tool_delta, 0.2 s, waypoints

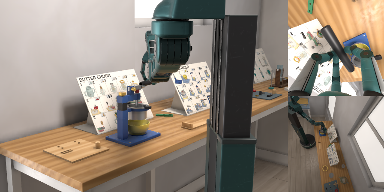R 25 320 1864, -13 98 14, -21 11 -97, 13, tips 0 -6 151, 28 16 152, -5 3 152. Base. Camera 567, 0 21 98, 100 0 0

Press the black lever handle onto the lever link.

R532512494501498500497t500521486i471483485m528484476 B500500500
